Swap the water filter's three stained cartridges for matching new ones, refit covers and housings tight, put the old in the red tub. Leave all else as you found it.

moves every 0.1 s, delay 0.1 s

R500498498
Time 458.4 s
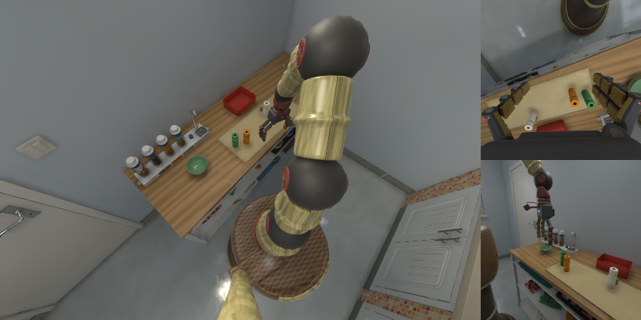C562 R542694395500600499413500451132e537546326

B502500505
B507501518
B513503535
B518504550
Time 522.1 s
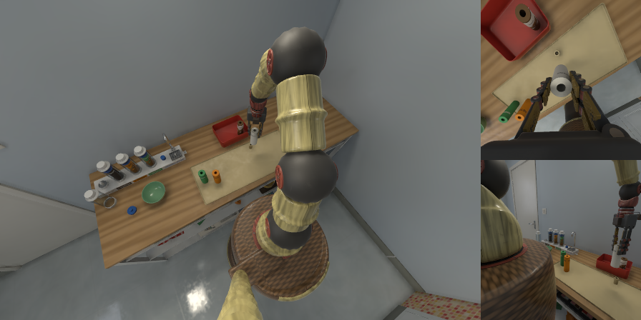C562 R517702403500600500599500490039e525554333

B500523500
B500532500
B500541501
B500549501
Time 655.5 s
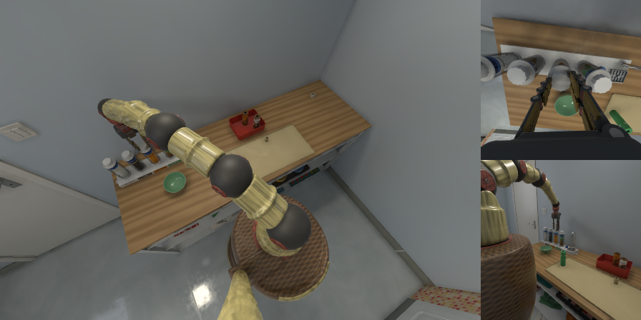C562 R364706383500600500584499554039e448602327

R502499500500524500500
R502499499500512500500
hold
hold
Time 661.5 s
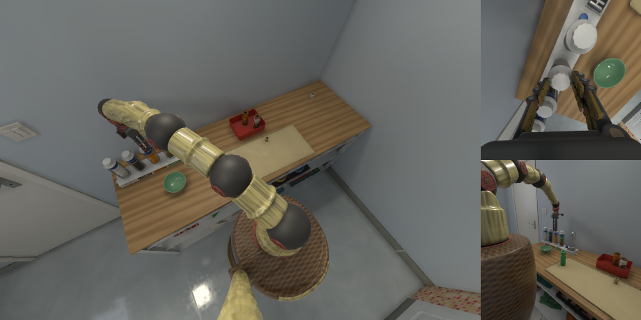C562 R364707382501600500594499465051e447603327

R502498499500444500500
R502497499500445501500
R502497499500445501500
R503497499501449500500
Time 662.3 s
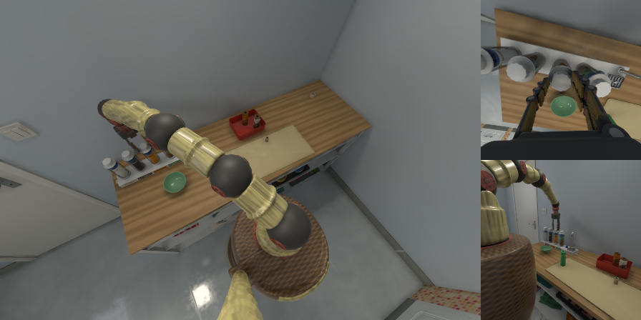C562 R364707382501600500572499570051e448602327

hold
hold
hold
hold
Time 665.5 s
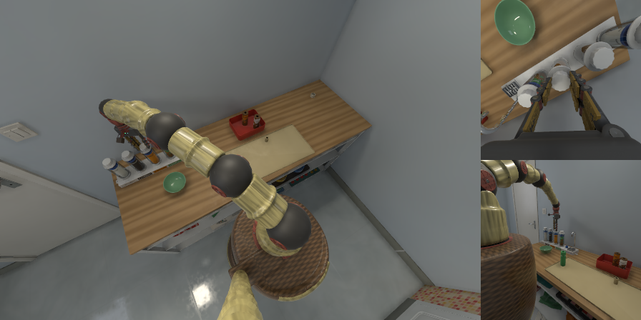C562 R364707382500600500402500519039e447602327

R501498498500556500500
R501498498500555500500
R501498498500555500500
R501498498500555500500
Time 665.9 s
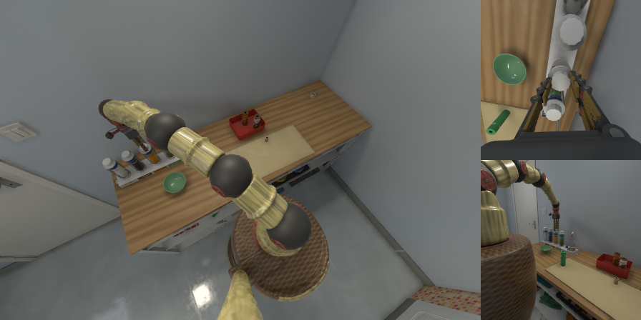C562 R364707382500600501448500586039e447602327

R501498498500555500500
R501498498500555501500
R501498498500551501512
R501498499500532501500
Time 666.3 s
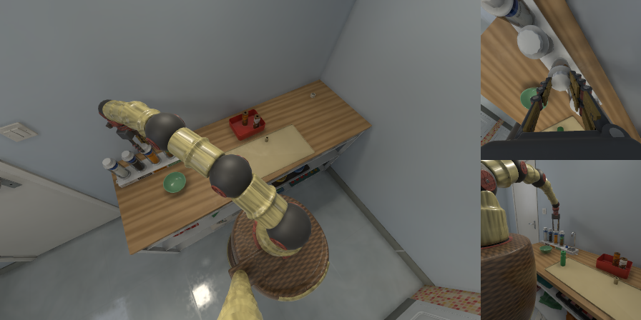C562 R364707382501600501526499596039e447602327

R501498499500512500500
hold
R501498499500499501500
hold
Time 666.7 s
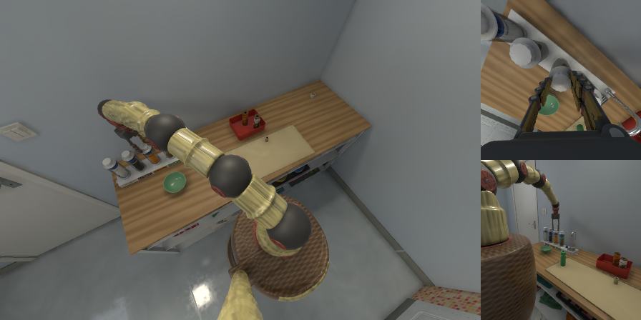C562 R364707382501600501536499593052e448602327

R504497499500496500500
R503497499500477500500
R502498499500456500500
R502498499500446500500
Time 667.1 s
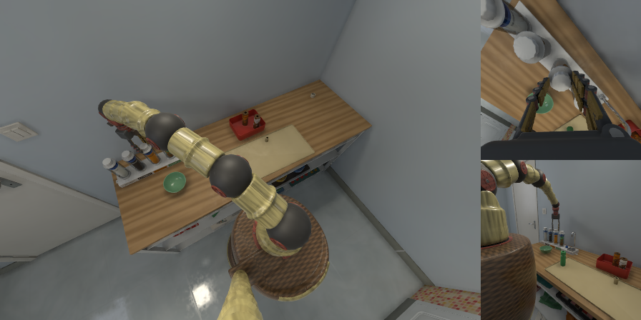C562 R364707382500600501503499600051e447602327

R502498499500445500500
R502498499500445500500
R503498499500445500500
R503498499500445500500
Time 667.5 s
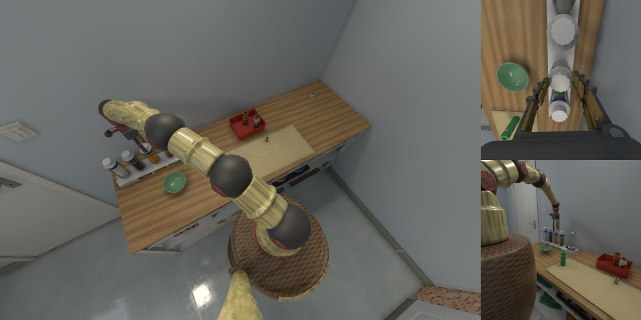C562 R364707382500600500428500569051e448602327

R502497499500445501500
R502497499500445501500
R502497500500445500500
R502498499501444500500
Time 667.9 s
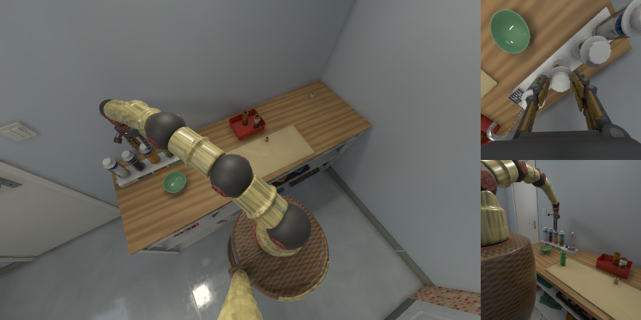C562 R364707382500600500400500493052e448602327

R501498499501444500500
R502498499500445500500
R502497499500445500500
R503498499500445500500
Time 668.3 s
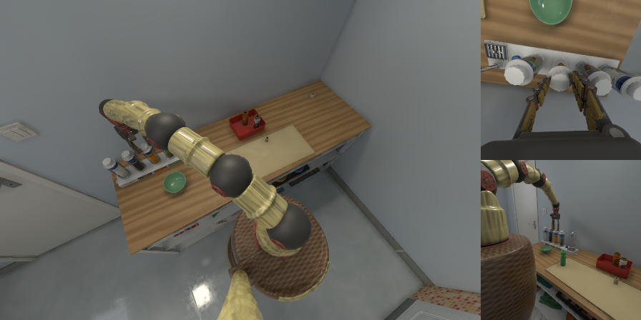C562 R364707382500600499439499421051e448602327

R502498499500445500500
R502498499501445500500
R502498499501445500500
R502498499500445500500
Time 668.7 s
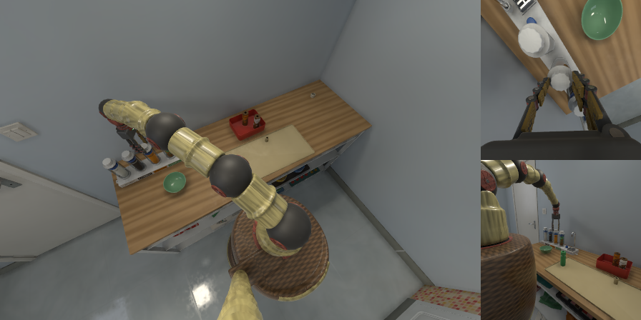C562 R364707382500600500517500401051e448602327

R503498499500445500500
R503498499500445500500
R502498499500445500500
R502498499500445500500
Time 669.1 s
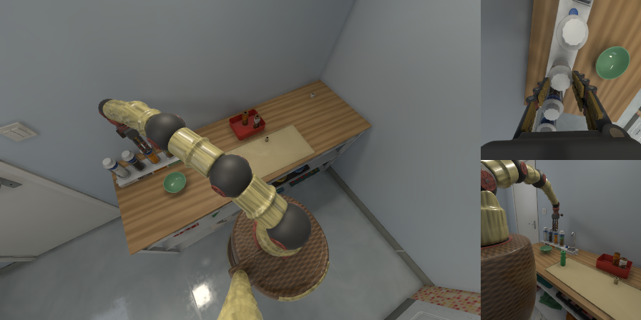C562 R364707382501600499584499446051e447603327

R502498499500445501500
R502497499500444501500
R502498499501445500500
R502498499501445500500
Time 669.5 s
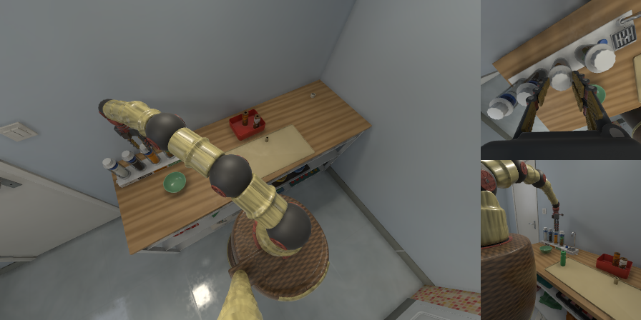C562 R364707382501600500596499527052e447603327

R502498499500449500500
R502498499500468500500
R503498499
R503498499500498500500
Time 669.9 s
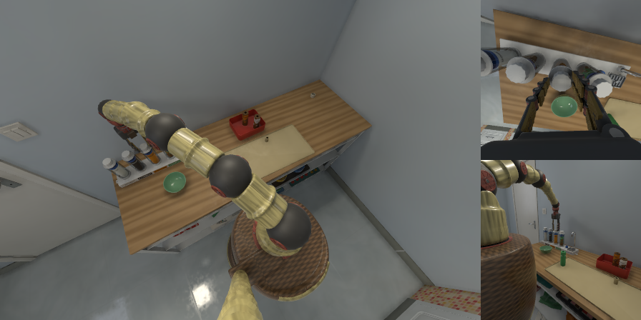C562 R364707382501600500572499569051e447602327

R502497499500500500476
R502498499
hold
hold
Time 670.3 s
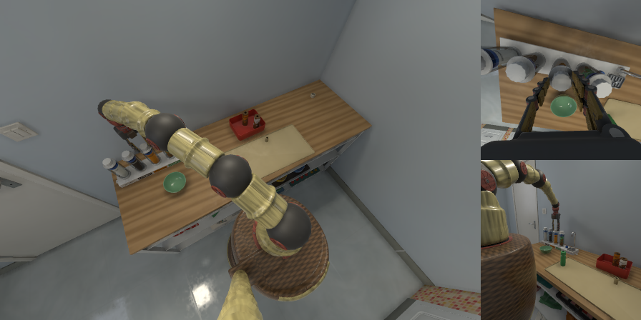C562 R364707382501600500572499569051e447602327

hold
hold
hold
hold
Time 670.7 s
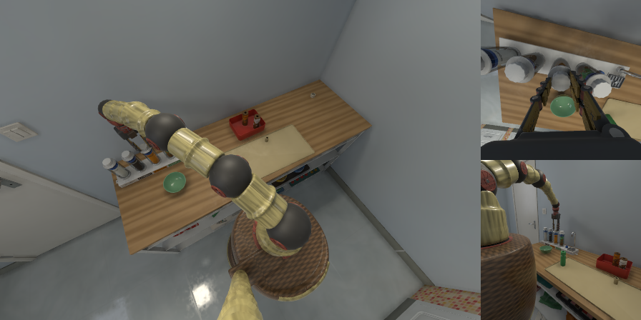C562 R364707382501600500572499569040e447603327

hold
hold
hold
hold
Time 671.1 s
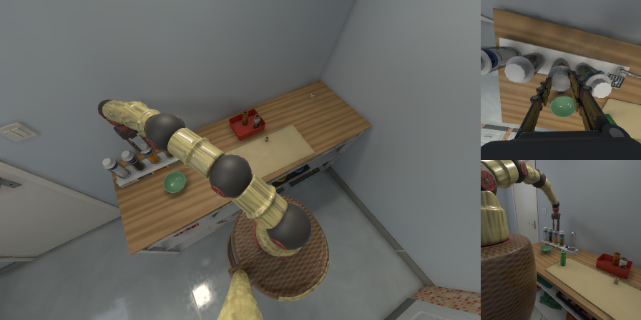C562 R364707382501600500572499569040e447603327

R501497499500523501500
R501498499500546501500
R501498499500555501500
R502498499500556501500
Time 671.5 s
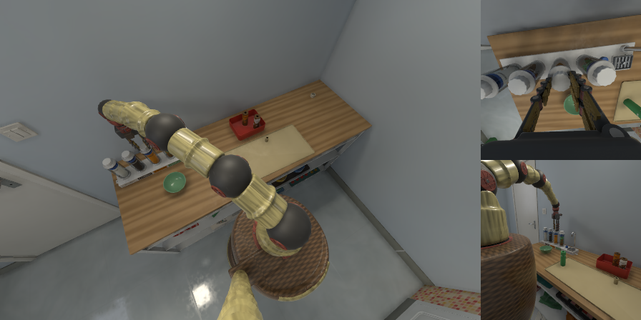C562 R364707382501600500597499522039e447603327

R502498499500556501500
R502498498500555501500
R502498498500555501500
R502498498500556501500
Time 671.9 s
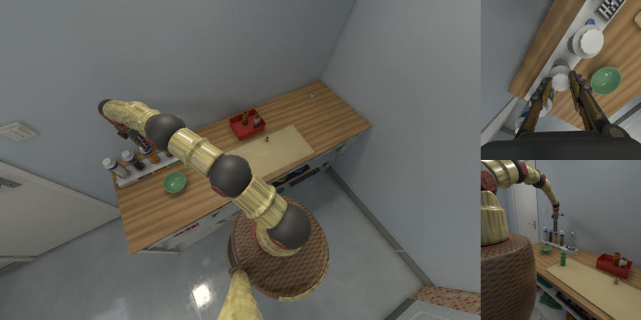C562 R364708382501600500582499442039e447603327

R502498498500556501500
R502498498500555501500
R502498498500555501500
R502498498500555501500
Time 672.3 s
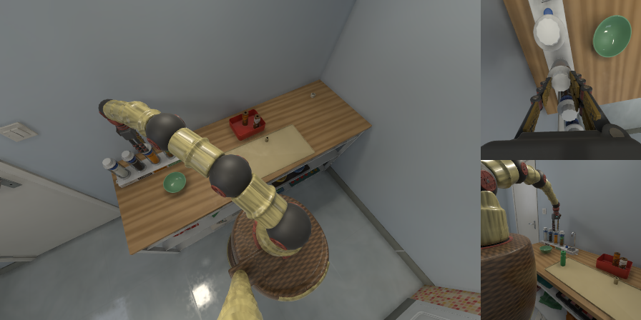C562 R364708382501600499512499401039e448603327

R502498498500555501500
R502498498500555501500
R502498498500555500500
R502498498500555500500
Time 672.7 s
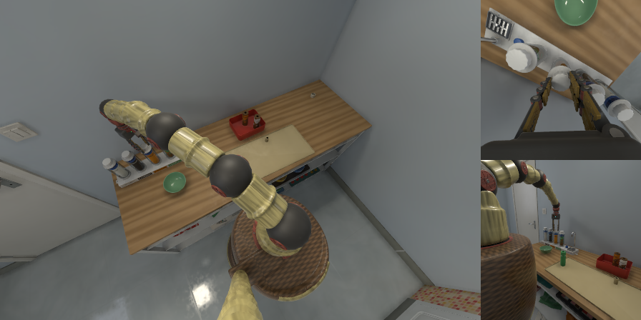C562 R364708382500600499434499424039e448602327

R502498498500555500500
R501498498500555500500
R501498498500556500500
R501498498500556500500
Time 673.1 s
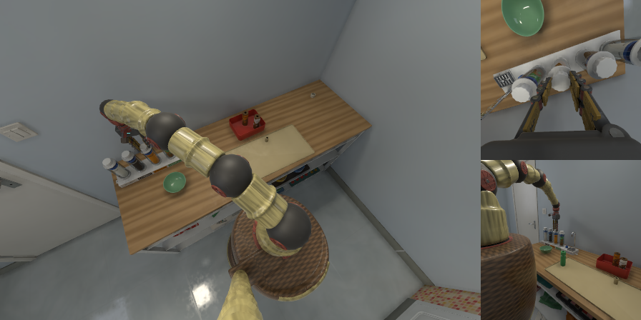C562 R364708382500600500400500498039e448602327

R501498498500555500500
R501498498500555500500
R501498498500555500500
R501498498500555500500
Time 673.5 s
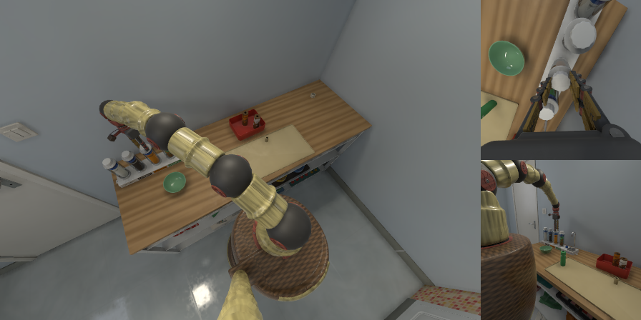C562 R364708382500600501432500573039e447602327

R501498498500555500500
R501498498500555501500
R501498498500555501500
R501498498500552501512
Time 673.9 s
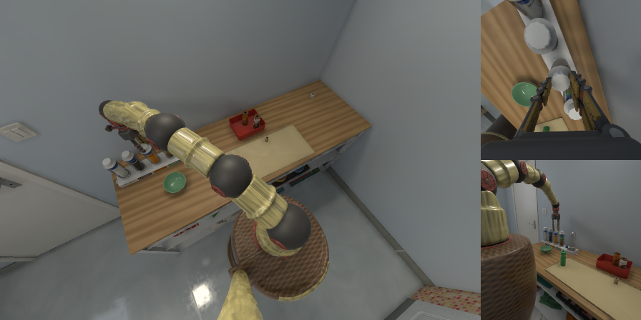C562 R364708382501600501508499600039e447602327

R501498498500532501500
R501497498500511501500
hold
hold
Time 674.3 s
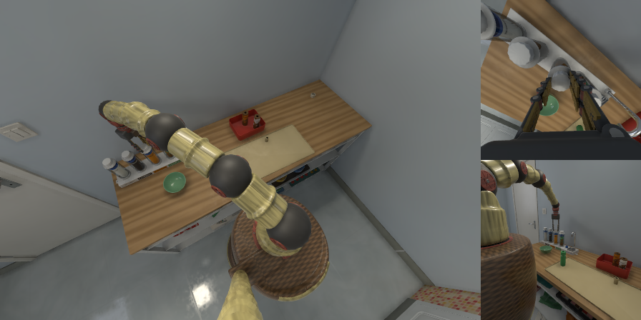C562 R364708382501600501537499593042e447602327

hold
R503498500
hold
R502498500500497500500
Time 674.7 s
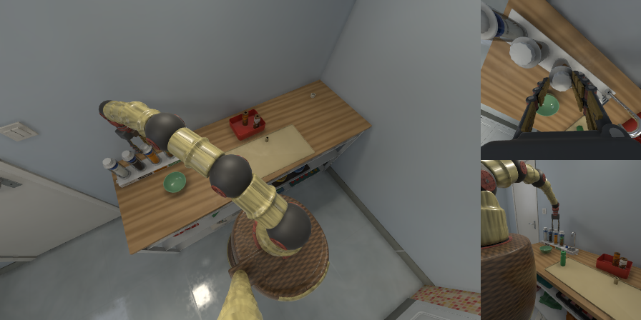C562 R364708382500600501536499593052e448602327

R502498499500480500500
R502498499500462500500
R502498499500454500500
R502497499500453500500
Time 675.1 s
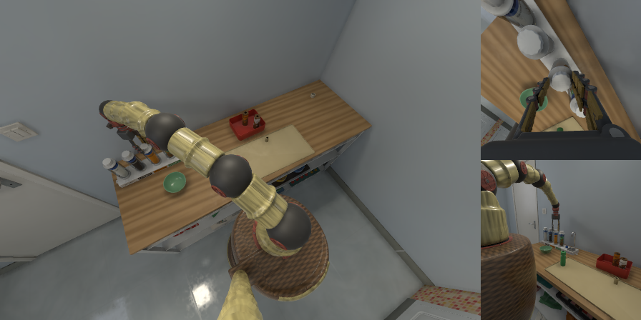C562 R364708382500600500490500599052e448602327

R502497499500453500500
R502498499500453500500
R502498499500453500500
R502498499500453500500
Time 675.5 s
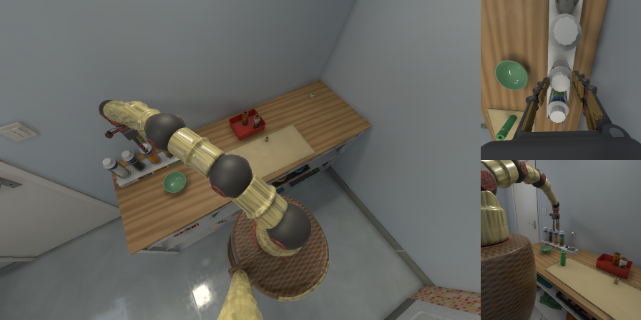C562 R364708382500600500427500568052e448602327

R502498499500453500500
R503498499500456500500
R503498499500473501500
R502498499500491501500
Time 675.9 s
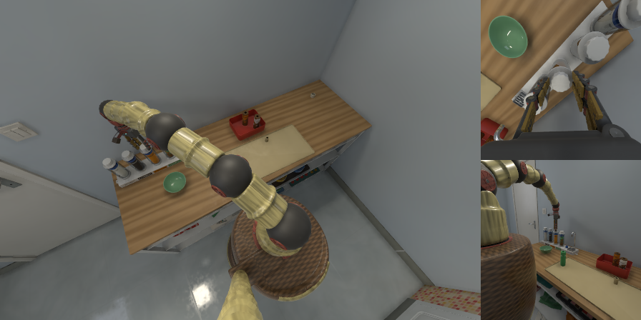C562 R364708382500600500401500516052e448602327

hold
R502497499500500500476
hold
hold
hold
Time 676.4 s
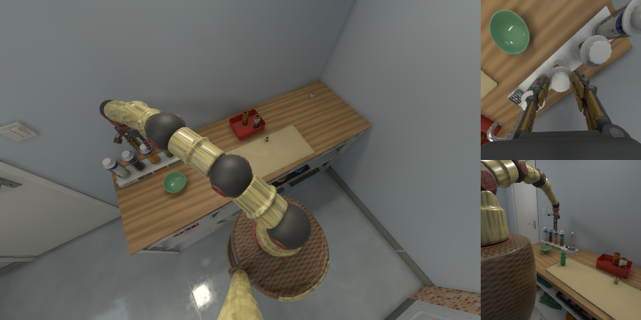C562 R364708382500600500401500515052e448602327

hold
hold
hold
hold
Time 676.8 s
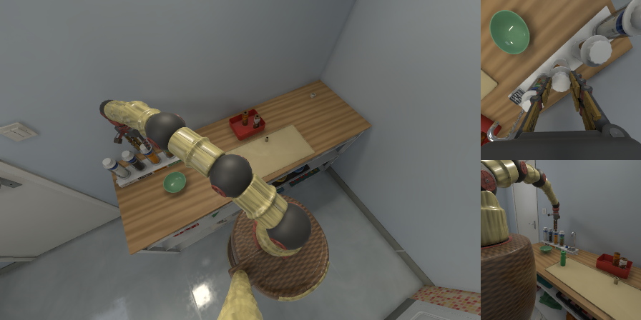C562 R364708382500600500401500515040e448602327

hold
hold
R501498500500503500500
R501498500500520500500
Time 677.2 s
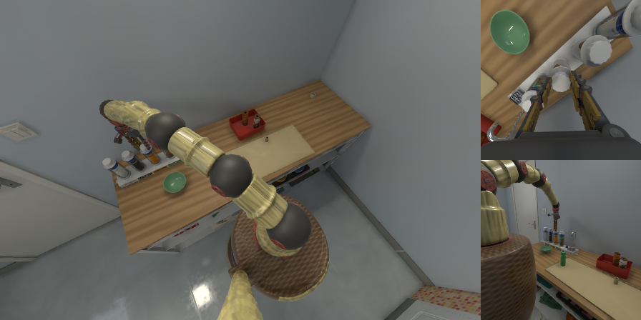C562 R364708382500600500401500516040e448602327

R501498500500538500500
R502498500500546500500
R502498499500547500500
R502498499500548500500
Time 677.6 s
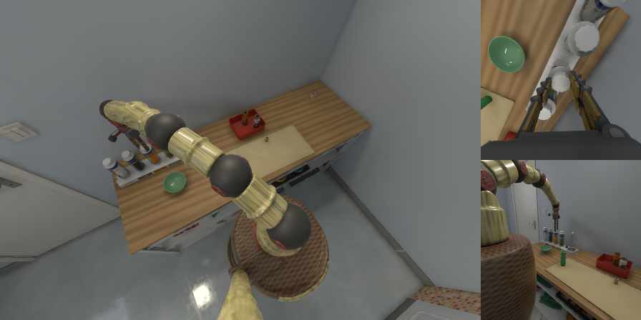C562 R364708382500600500424500565039e448602327

R502498499500548500500
R502498499500547500500
R503498499500547500500
R503498499500548500500
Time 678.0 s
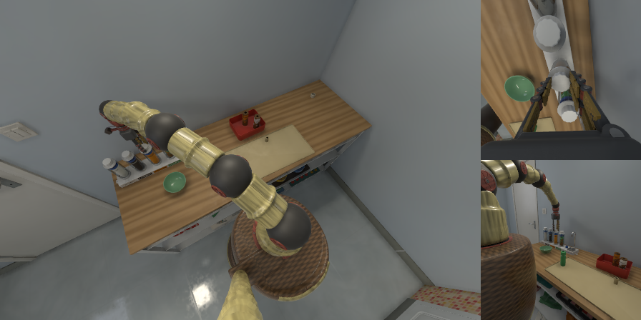C562 R364708382500600501485499599039e448602327

R502498498500545500500
R502498498500530500500
R502498499500514501500
hold
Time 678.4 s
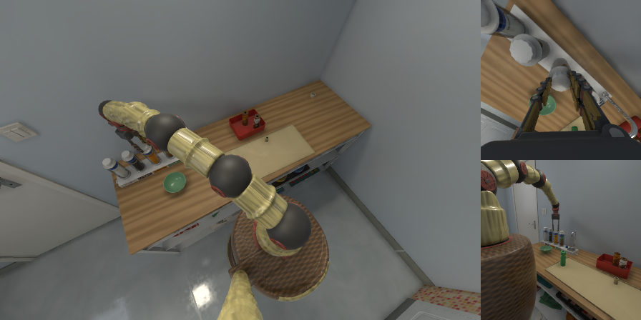C562 R364708382500600501533499594040e447602327

hold
R503499498499503500522
hold
hold
R503498498500502500500
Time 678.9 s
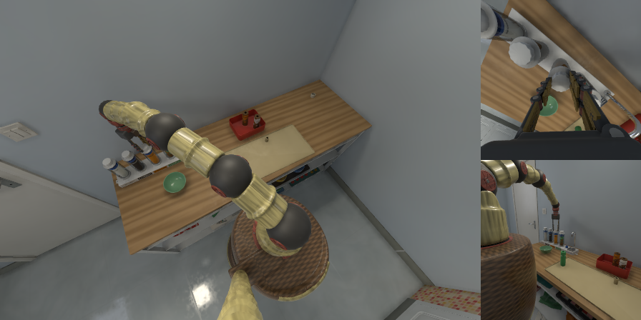C562 R364708382500600501534499594039e448602327

hold
R502498498
hold
hold
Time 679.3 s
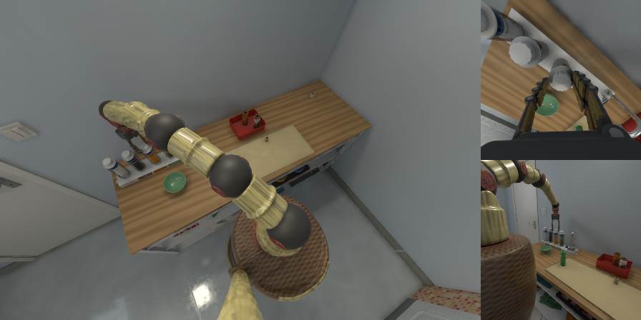C562 R364708382500600501536499593062e447602327

hold
hold
hold
R502493499
R502488499
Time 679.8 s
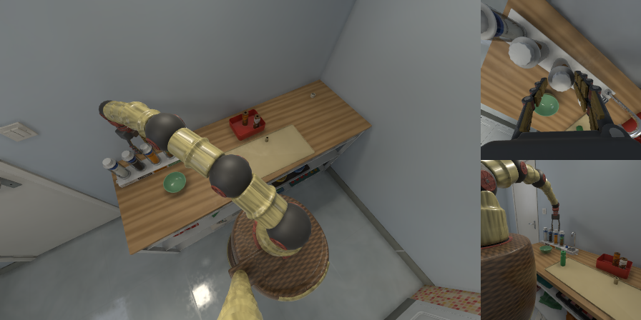C562 R364708382500600501536499593062e448602327

R502482500
R504478500500500500496
R511477504500501500500
R521481509500502500500
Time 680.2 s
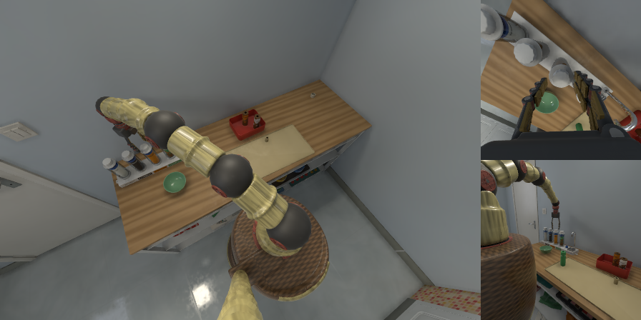C562 R365701383500600501536499593062e450597327

R532489515500503500500
R539495519499504500500
R537500518499505500500
R531502515500504500500
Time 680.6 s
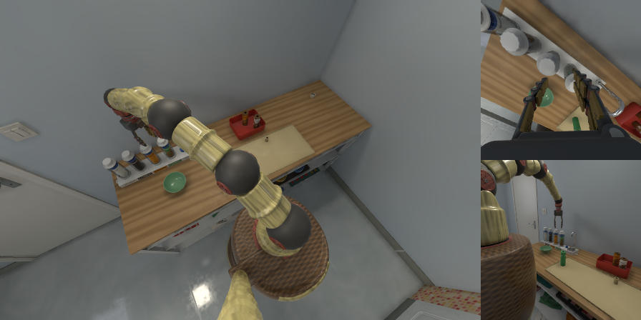C562 R378697390500600500541500591058e457588330

R521502509
R513500505500502499500
R506498502
hold
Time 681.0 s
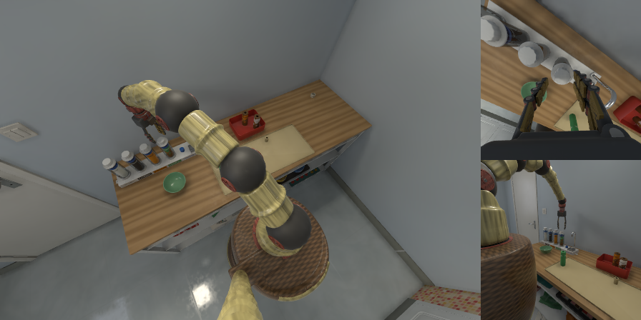C562 R385699394500600500545500590058e460587332

hold
R503498499
hold
R502502500
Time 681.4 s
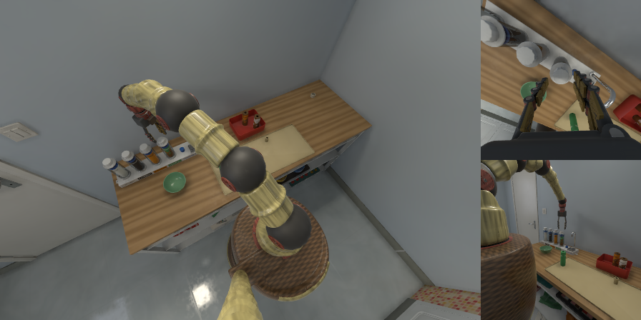C562 R385699394501600500545500590058e460586332

R501507500
R501514500
R501518500
R502516499
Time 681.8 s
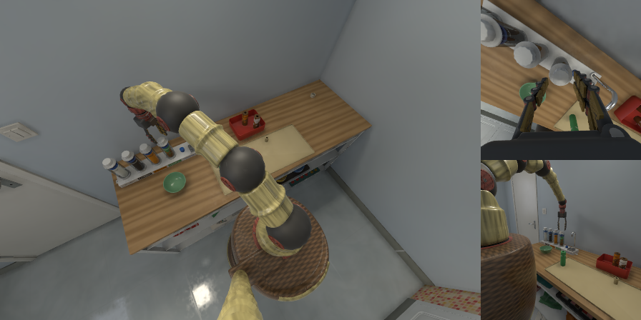C562 R385704394501600500545500590058e458590333

R502510499
hold
hold
hold
